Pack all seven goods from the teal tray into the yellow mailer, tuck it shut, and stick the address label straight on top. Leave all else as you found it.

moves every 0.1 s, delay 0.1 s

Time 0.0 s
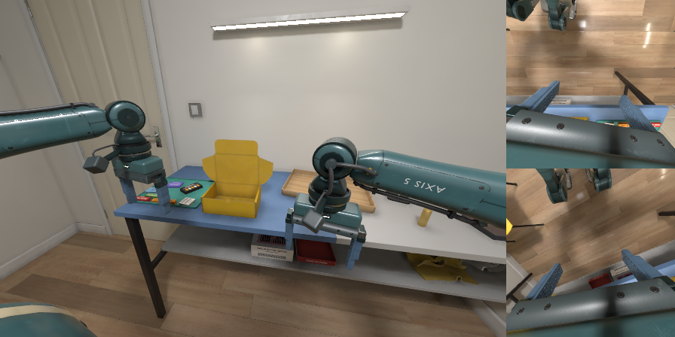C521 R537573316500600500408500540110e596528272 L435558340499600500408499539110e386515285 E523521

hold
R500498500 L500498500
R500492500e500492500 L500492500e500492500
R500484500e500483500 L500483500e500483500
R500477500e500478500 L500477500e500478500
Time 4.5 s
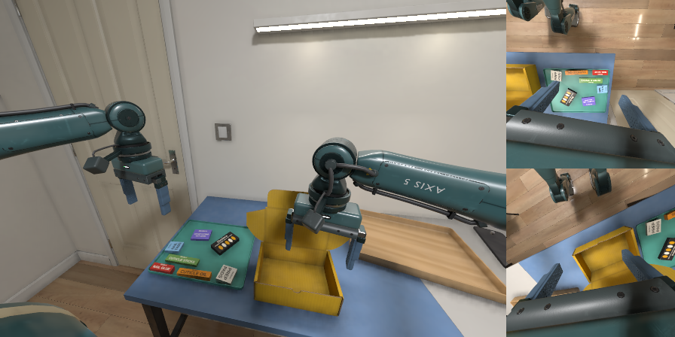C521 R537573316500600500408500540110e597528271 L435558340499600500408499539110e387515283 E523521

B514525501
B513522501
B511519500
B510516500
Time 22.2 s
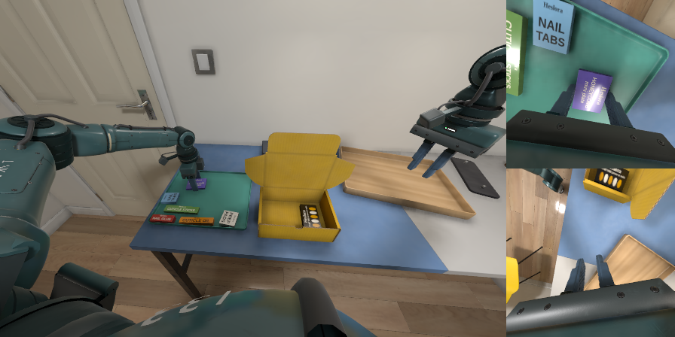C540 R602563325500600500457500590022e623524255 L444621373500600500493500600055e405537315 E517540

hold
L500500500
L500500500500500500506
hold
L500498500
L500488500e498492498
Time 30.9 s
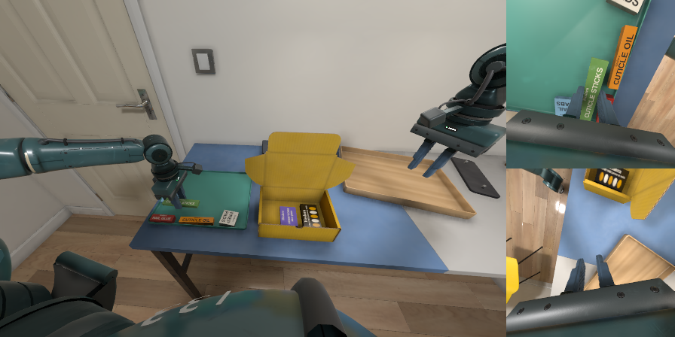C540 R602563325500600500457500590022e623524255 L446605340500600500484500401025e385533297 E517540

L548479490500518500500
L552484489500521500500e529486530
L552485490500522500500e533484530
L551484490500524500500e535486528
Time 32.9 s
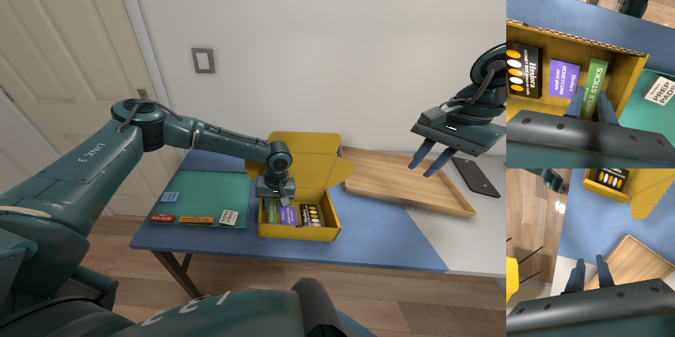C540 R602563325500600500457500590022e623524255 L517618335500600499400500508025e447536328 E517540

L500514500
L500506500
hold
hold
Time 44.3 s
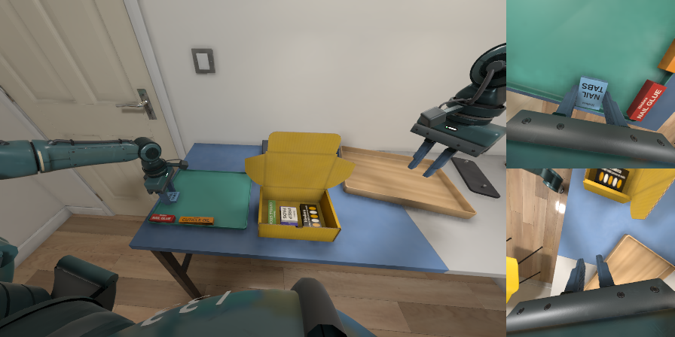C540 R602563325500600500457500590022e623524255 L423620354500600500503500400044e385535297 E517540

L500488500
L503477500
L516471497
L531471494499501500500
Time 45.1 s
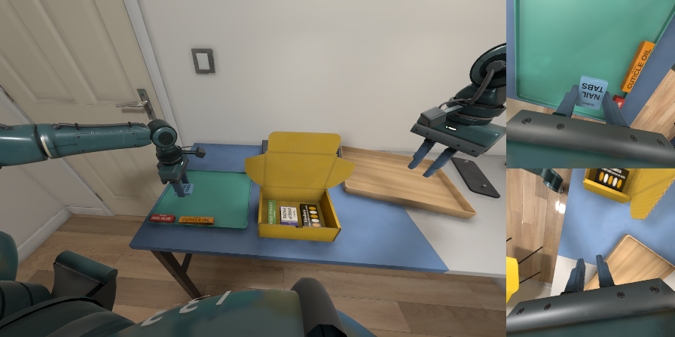C540 R602563325500600500457500590022e623524255 L447604349499600500501500400044e391530303 E517540

L551491484e525489523
L550491482500502499500
L550491481
L550493482500502500500
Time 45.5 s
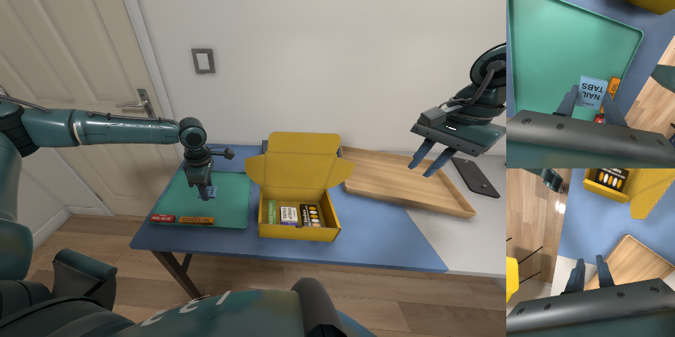C540 R602563325500600500457500590022e623524255 L469600341500600500499500400044e403526313 E517540

L551494484500502500500
L552495487499502499500e542492521
L552497490499502499500
L553498493500502500500e553486516
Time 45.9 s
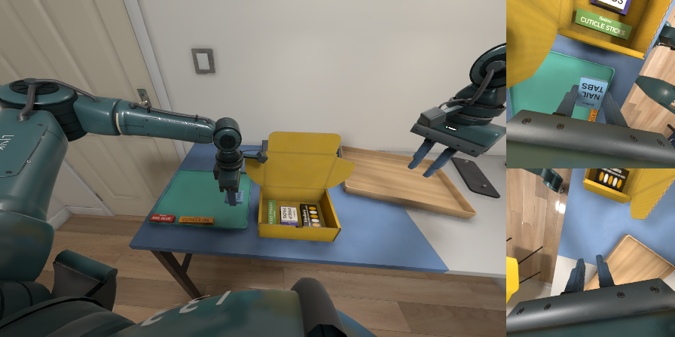C540 R602563325500600500457500590022e623524255 L492598336500600500496500400044e421524322 E517540

L554499495e559471509
L554499498e561473504
L554500499500501499500e557489502
L551504499500502499500e551503501
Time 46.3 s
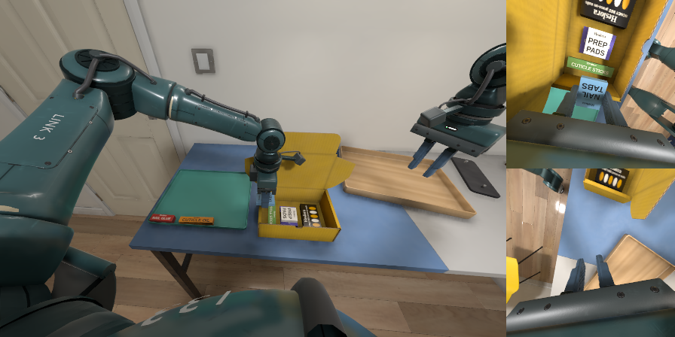C540 R602563325500600500457500590022e623524256 L516598334499600500494499400044e447515325 E517540

L543517499
L533529499
L519532500
L506529500501501500500e511516501
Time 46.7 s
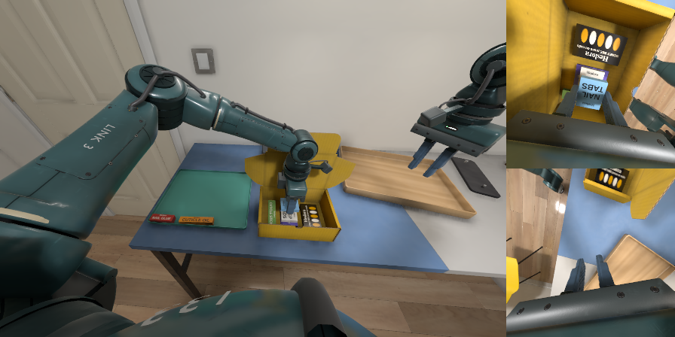C540 R602563325500600500457500590022e623524255 L531608333499600499493499400044e463523325 E517540

L500521500e505507500
L499513500e503504500
L500507500e501503500
Le500501500
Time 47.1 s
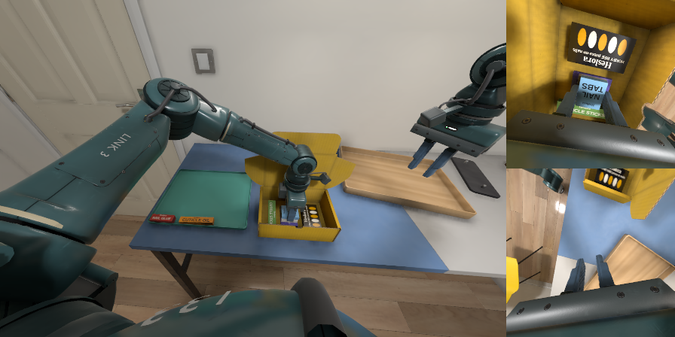C540 R602563325500600500457500590022e623524255 L531615334499600500492500400044e465526325 E517540

hold
hold
L500500500500500500510
L500500500500500500506
hold
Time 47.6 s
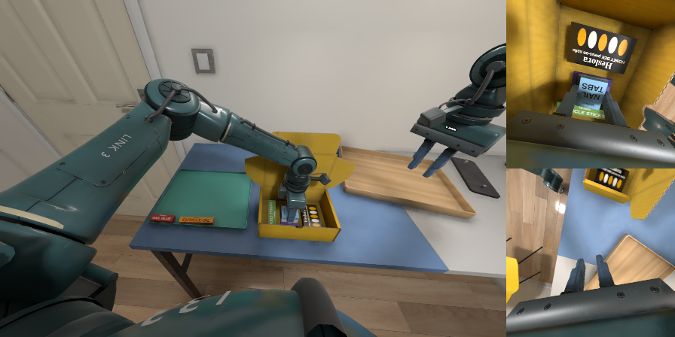C540 R602563325500600500457500590022e623524255 L531615333499600500492500400049e465526325 E517540

hold
L500498500
L500488500
L499477500499501500500
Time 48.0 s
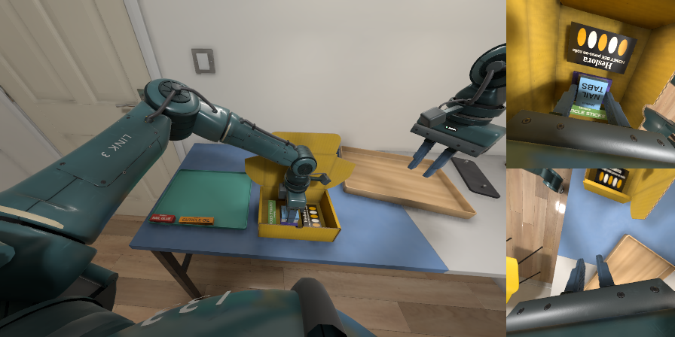C540 R602563325500600500457500590022e623524255 L531614333499600500492500400050e465524325 E517540

L493468499499508500500
L487464497500516500500
L480474496500523500500e477483499
L476488495500529500500e475490500
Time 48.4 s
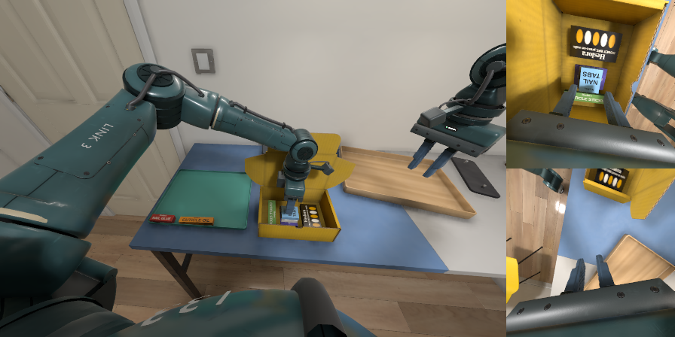C540 R602563325500600500457500590022e623524255 L527600333500600500475500403050e456517325 E517540

L475497495500531500500e475497501
L475500495500531500500e475500501
L475501494500531500500e475501500
L475500494500531500500e475501499
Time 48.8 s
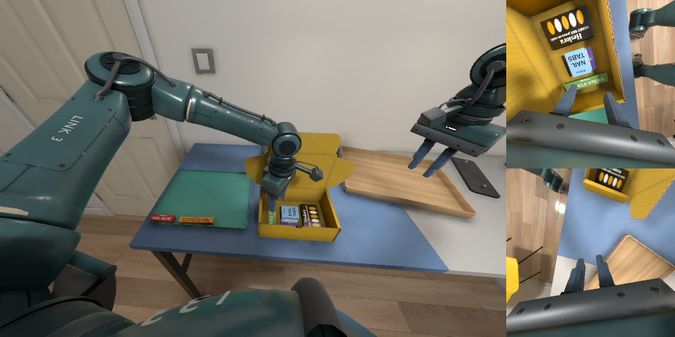C540 R602563325500600500457500590022e623524255 L516599330500600500434500425050e445516325 E517540

L475500495500530500500e476501498
L475500495500530501500
L475500495500531501500
L475500495500531500500
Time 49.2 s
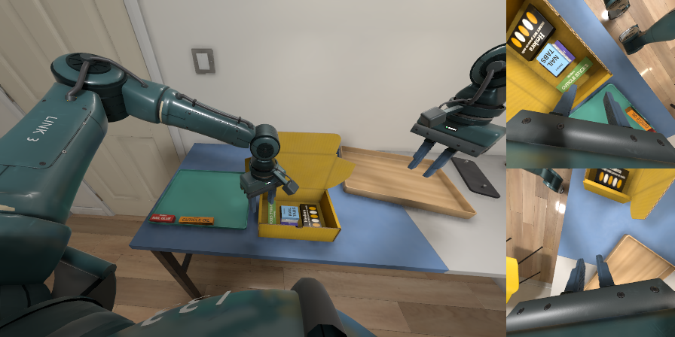C540 R602563325500600500457500590022e623524255 L505599328500600500407500463050e434517324 E517540

L475501495500531500500
L475501496500531500496e476501493
L475501497500531500500e476500492
L475501497500531500496e477503492
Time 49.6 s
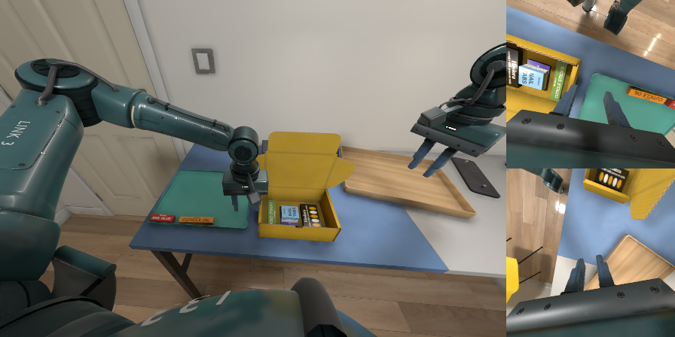C540 R602563325500600500457500590022e623524255 L492599326500600500401500515046e422518321 E517540

L474503498500531501500e475503491
L474504499500531501496
L475503501500531500500
L474504503500531500496
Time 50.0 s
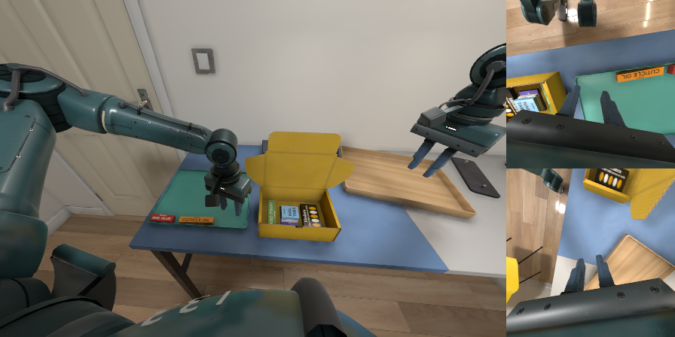C540 R602563325500600500457500590022e623524255 L481600326500600500419500559038e411520317 E517540

L473506503500531500500
L472507503500531500497e476506485
L471507504501531500500e478506484
L471507504501531500500
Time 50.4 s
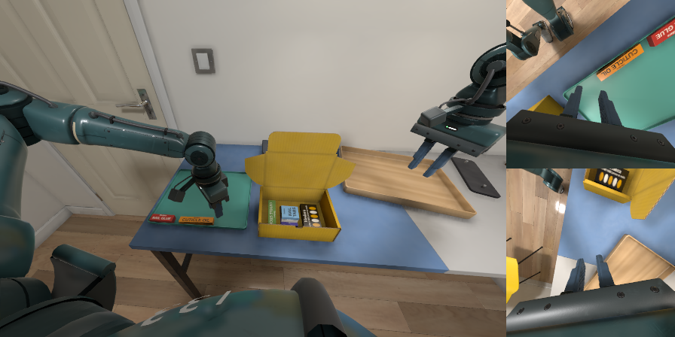C540 R602563325500600500457500590022e623524255 L470603327500600500449500586031e400523310 E517540

L471507504501531500500e476515481
L472507504500530501500e477516481
L477506503500524501500e483510484
L483505502500517500500
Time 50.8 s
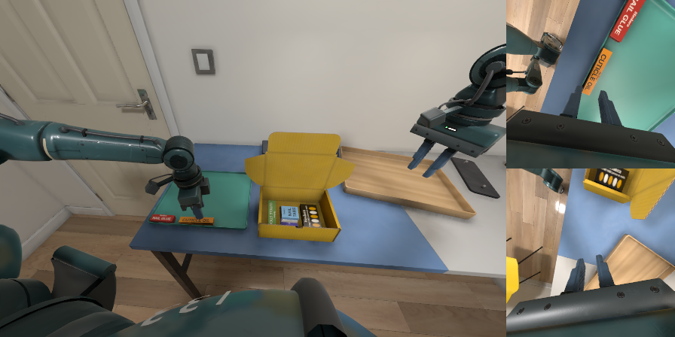C540 R602563325500600500457500590022e623524255 L457606329500600500496500600031e390529302 E517540

L491502501500509500500
hold
hold
hold
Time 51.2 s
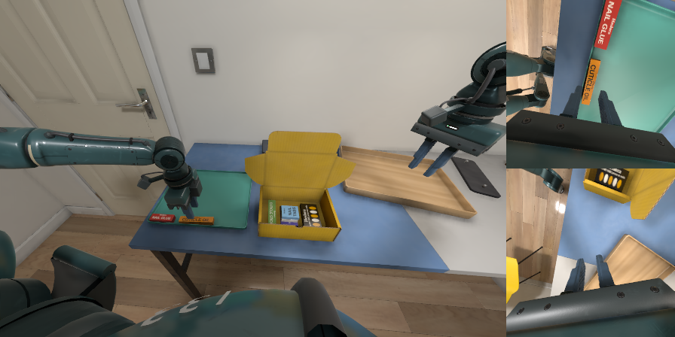C540 R602562325500600500457500590022e623523255 L454606329500600500504500600031e388529300 E517540

hold
L501507500
L501515499500499500500
L501519499
L501519500500500500496e502511504
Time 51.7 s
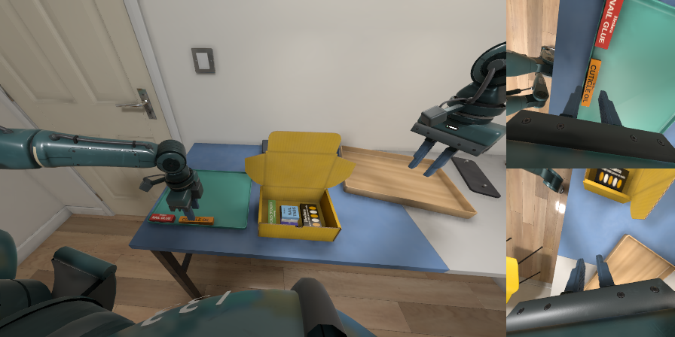C540 R602562325500600500457500590022e623523255 L455611329500600500503500600031e390531302 E517540

L500518500e503510504
L499515500e501506502
L500508500501500500496
hold
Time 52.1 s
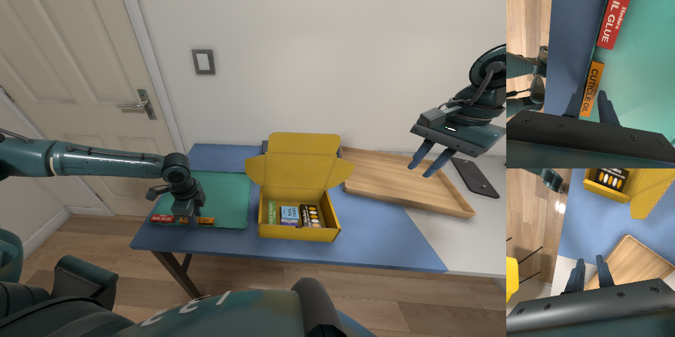C540 R602563325500600500457500590022e623524255 L455618329500600500503500600023e390534303 E517540

L500500500500500500496
L500500500
L500500500500500500496
hold
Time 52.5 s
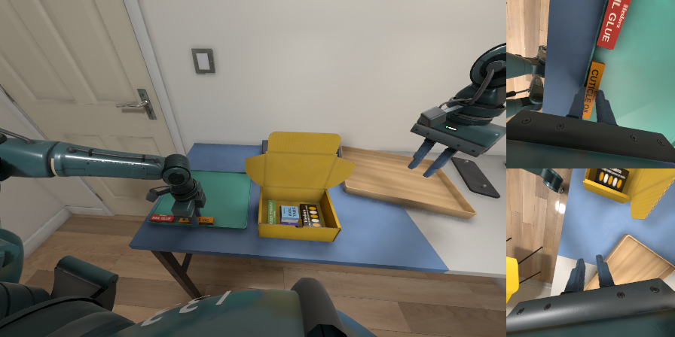C540 R602563325500600500457500590022e623524255 L455618329500600501503499600019e390534303 E517540

hold
L500488500
L503475500499499500500
L514468500499494500500
L528467501500489500500
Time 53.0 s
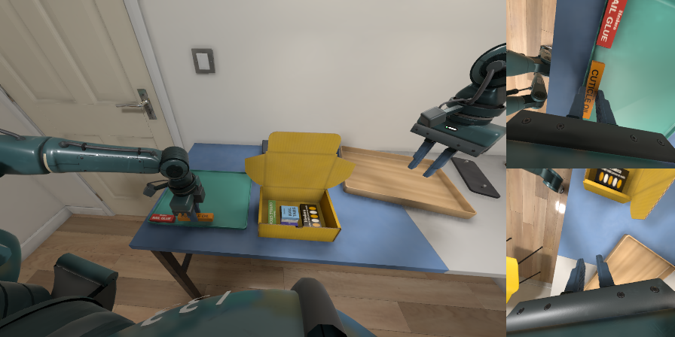C540 R602563325500600500457500590022e623524256 L457609329500600500499500600019e391532303 E517540

L541474502500484500500e529483526
L549483502499480500500
L553487503499478500500
L554487502500477500500
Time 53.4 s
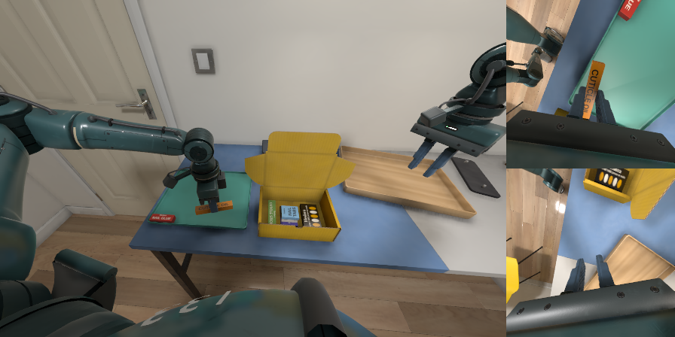C540 R602563325500600500457500590022e623524255 L481599330499600500467500594019e407526315 E517540

L554488502500475500500
L553490502500474499500e550491519
L553492503500474499500e550491515
L554494503500474499500e551493511
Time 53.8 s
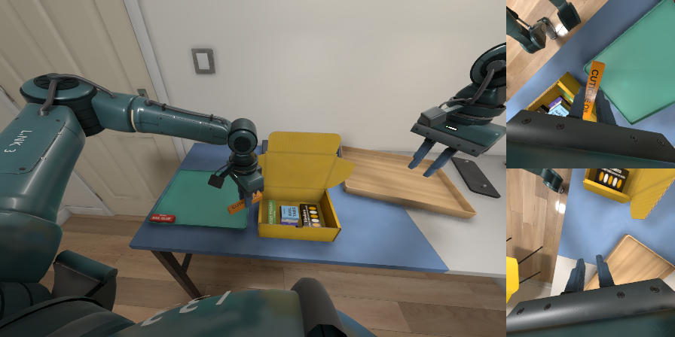C540 R602563325500600500457500590022e623524255 L504595331500600500433500574019e429522324 E517540

L554497502500473500500
L554497503500473500500
L554497503500473499500
L554499503501473499500
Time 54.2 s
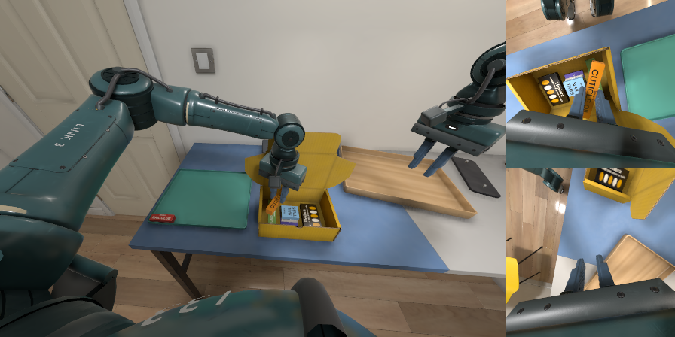C540 R602562325500600500457500590022e623523255 L525594332500600499411500546019e453522326 E517540

L553503502500474500500e552504493
L550509502500475500500
L537524503501481499500
L522537502501488499500
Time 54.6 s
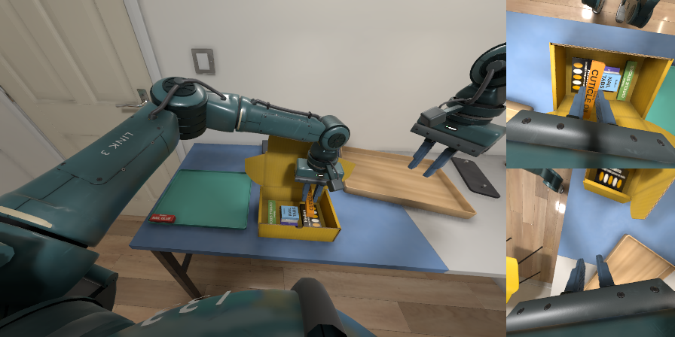C540 R602563325500600500457500590022e623524256 L546599332499600500401500512019e474527323 E517540

L510538502
L502531502
L499522501
L499514500500500500500e503504499
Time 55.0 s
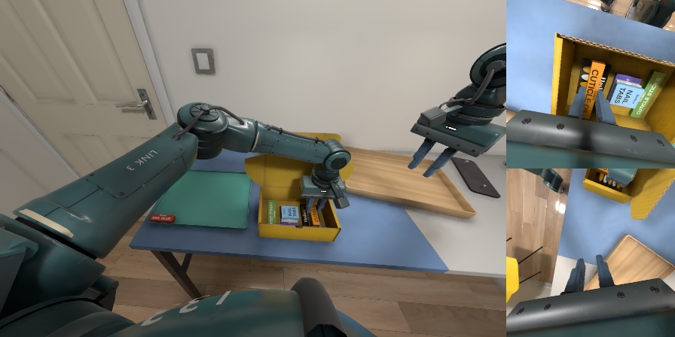C540 R602563325500600500457500590022e623524255 L549612333500600500400500508019e478535322 E517540

L500507500e503501499
hold
hold
hold
L499500500500500500510
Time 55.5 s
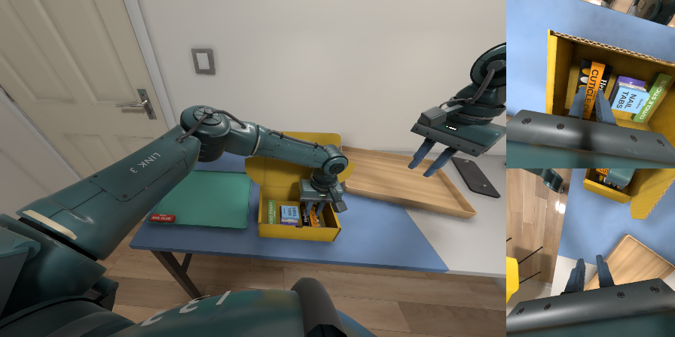C540 R602563325500600500457500590022e623524255 L549614333500600500400500508019e479535322 E517540

L499500500500500500506
hold
hold
L500494500
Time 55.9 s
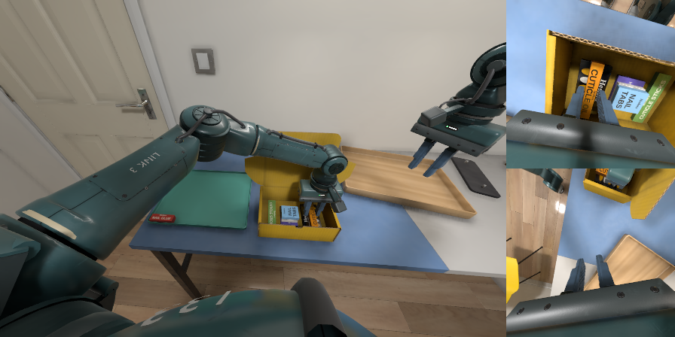C540 R602563325500600500457500590022e623524255 L549614333500600500400500508025e478535322 E517540

L498482500500499500500
L489471500500496500500
L476465500500491500500
L463470499500486500500e461472508
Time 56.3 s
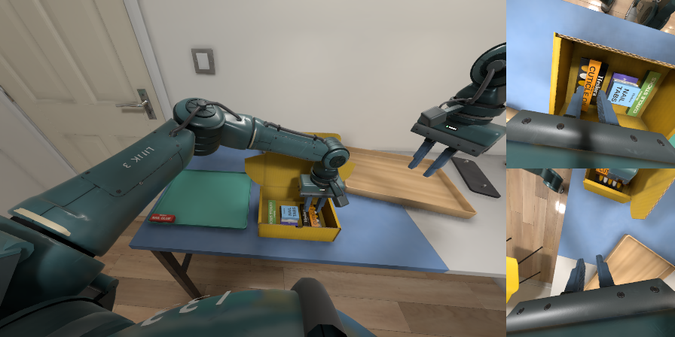C540 R602563325500600500457500590022e623524255 L543603333500600500400500501025e471528324 E517540

L452484498499482500500e454476507
L446495498499480500500e449486506
L445499498499479501500e448490503
L445501498499479501500e450492499
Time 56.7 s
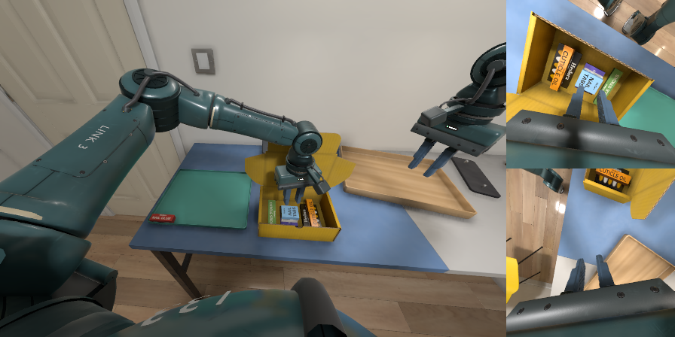C540 R602563325500600500457500590022e623524255 L524599332501600500403501476025e450520326 E517540

L445501498500480500500e449493495
L444502499500480501510e447494491
L445502499499481501500e450497488
L446503499499482501500e450500485
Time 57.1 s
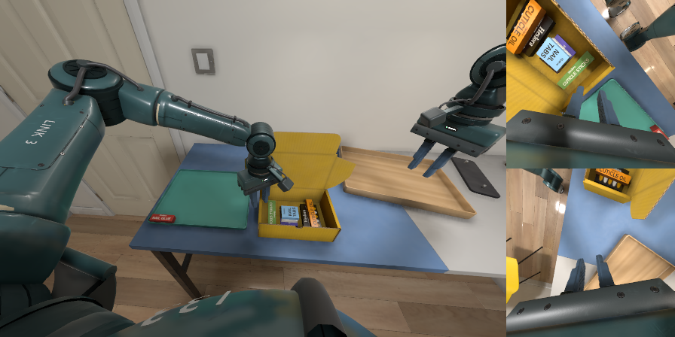C540 R602563325500600500457500590022e623524255 L497599331500600500417501444035e427518323 E517540

L446504499500482500500e450503481
L445505500500482500500e451506477
L445506500500482501500e450510473
L446506499500482501500e451518469
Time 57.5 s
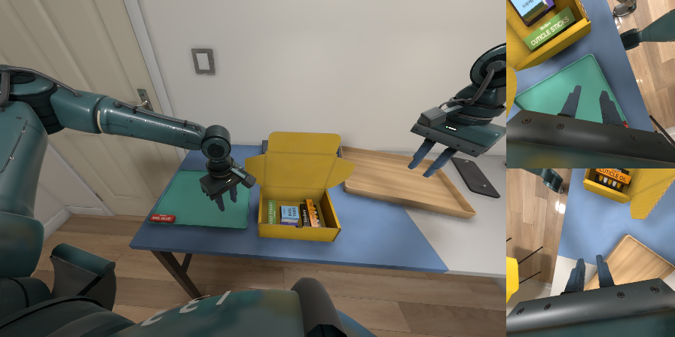C540 R602563325500600500457500590022e623524255 L473601331501600501436501423035e404521313 E517540

L446506499499482501500e453522465
L446506500499480500500e457523461
L446506500500479500500e461522457
L446507500500479501500
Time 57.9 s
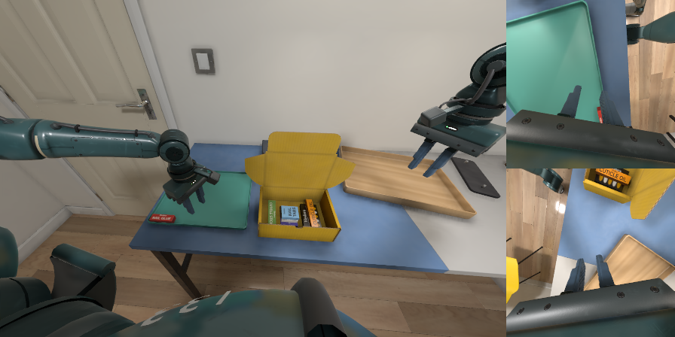C540 R602563325500600500457500590022e623524255 L452604331501600500458501409035e385531295 E517540

L446507500500479501500
L452506500500481501500
L464504500500485501500
L478502500500490501500
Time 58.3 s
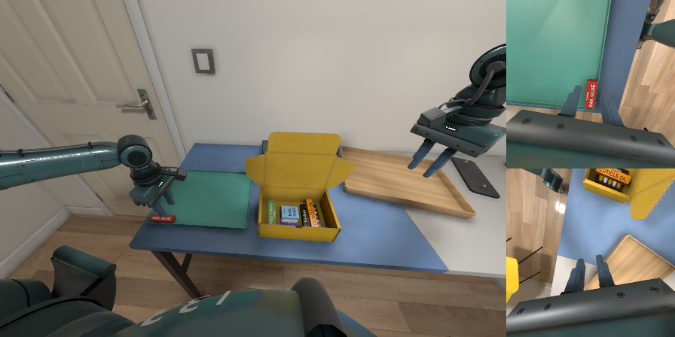C540 R602563325500600500457500590022e623524255 L428607331500600500489500401035e376538279 E517540

L491501500
hold
hold
hold
hold
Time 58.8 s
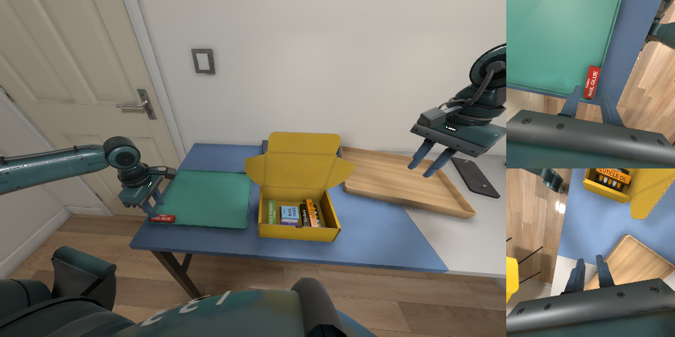C540 R602563325500600500457500590022e623524255 L426607331500600500492500400035e375538278 E517540

L500507500
L500515500
L500519500500499499500
L500519500500499499496
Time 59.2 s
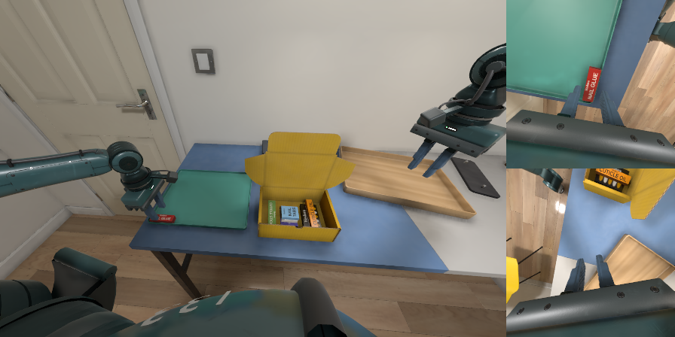C540 R602563325500600500457500590022e623524255 L426613331500600500493500400034e375538279 E517540

L500517499
L501514500500500500496
L500508500
L500503500500500500496
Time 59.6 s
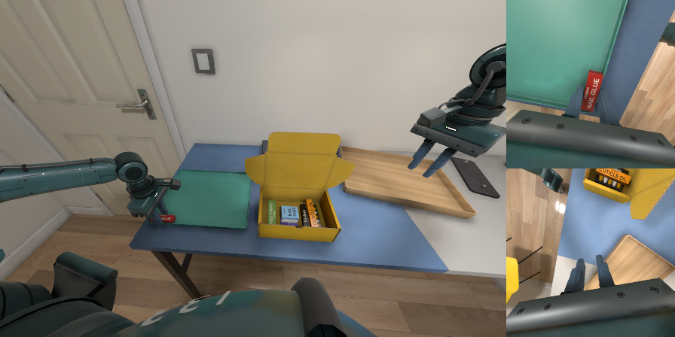C540 R602563325500600500457500590022e623524255 L426618331500600500493500400027e376538280 E517540

hold
L500500500500500500496
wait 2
L500487500
L503475500
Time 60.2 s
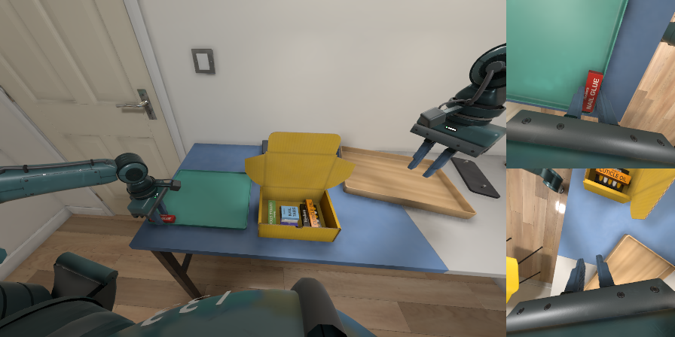C540 R602563325500600500457500590022e623524255 L426616331500600500493500400023e376538280 E517540

L517469500500504500500
L533468500500508500500
L545474500500511500500
L552482500500513500500
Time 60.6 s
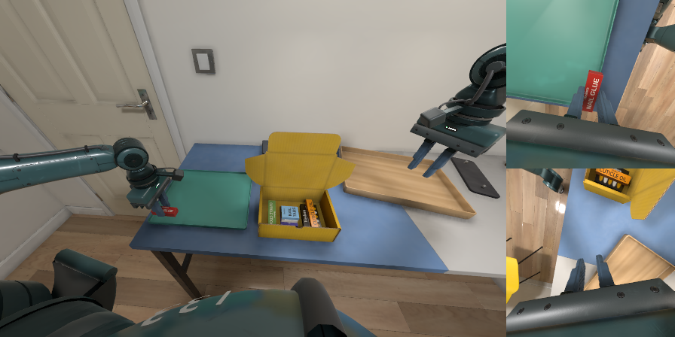C540 R602563325500600500457500590022e623524255 L436604331500600500485500401023e379535287 E517540

L554485499500515500500
L553485499500517500500e532484541
L553485500500521500500e536480539
L553486501500523499500
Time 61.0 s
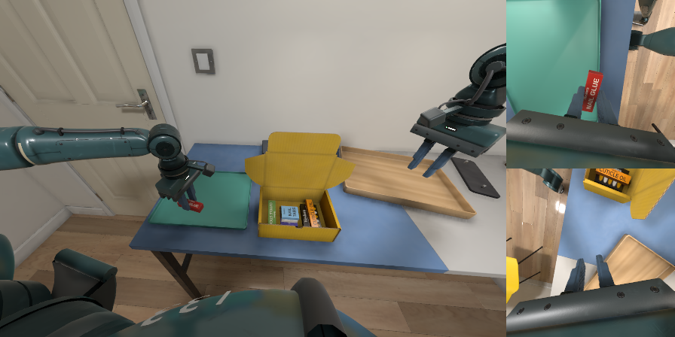C540 R602563325500600500457500590022e623524255 L459597330500600500461500408023e393528305 E517540

L553487502500526499500
L553489502500530500500
L550492504500532500500
L548493505500532499500
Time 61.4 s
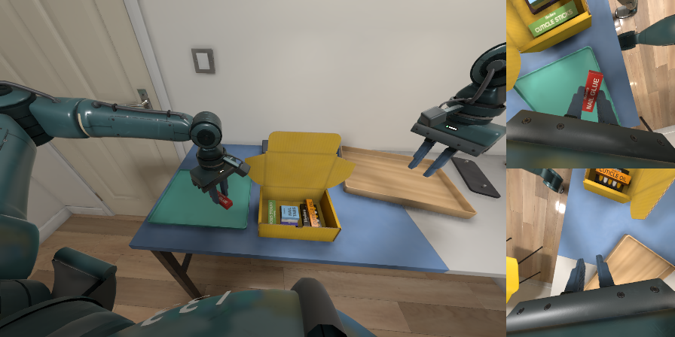C540 R602563325500600500457500590022e623524255 L485591332499600500422500437023e413523319 E517540

L546494506500532499500e543495517
L546494506501532499500e544495514
L546494506501532499500e542497511
L543498505500531500500
